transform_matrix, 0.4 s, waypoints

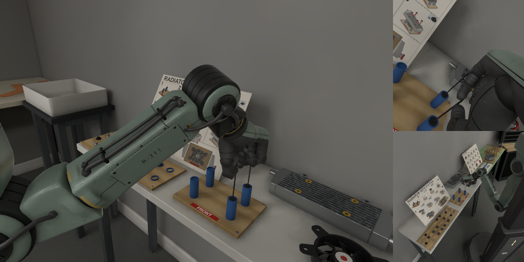R 458 267 139, 7 10 -99, 60 79 12, 2, tips 22 41 129, 24 72 131, 8 52 88, -13 48 78. Base. Camera 384 -228 445, -5 92 -39, 100 7 4
matrix: -0.798 0.599 0.073 0.458 0.603 0.792 0.096 0.267 0.000 0.120 -0.993 0.139; gripper: 0.002; thumb: 0.022 0.041 0.129; index: 0.024 0.072 0.131; middle: 0.008 0.052 0.088; ring: -0.013 0.048 0.078
base: 0.000 0.000 0.000

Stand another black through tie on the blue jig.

matrix: -0.798 0.598 0.073 0.420 0.603 0.792 0.096 0.294 0.000 0.120 -0.993 0.160; middle: 0.008 0.053 0.090; ring: -0.013 0.048 0.079
